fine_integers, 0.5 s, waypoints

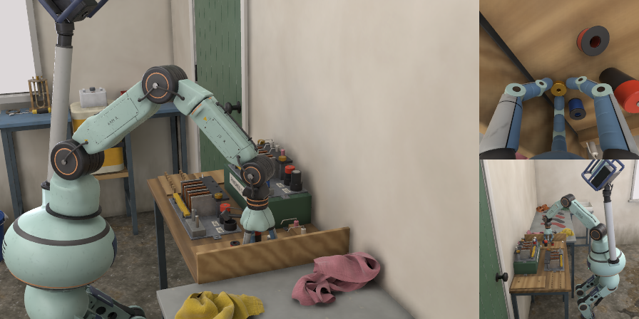R 404 -352 19, -1 0 -100, 87 49 0, 27, tips 0 -21 147, 19 11 146, -19 11 146. Base. Camera -87 -1645 782, 31 89 -33, 94 -33 -1
40400,-35174,1876,-15766,-27099,21,2695,0,-2063,14671,1862,1080,14633,-1913,1141,14619,0,0,0

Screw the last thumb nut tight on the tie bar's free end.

40405,-35179,1884,-15768,-27100,21,558,0,-1046,14377,829,456,14297,-933,524,14290,-1,0,0
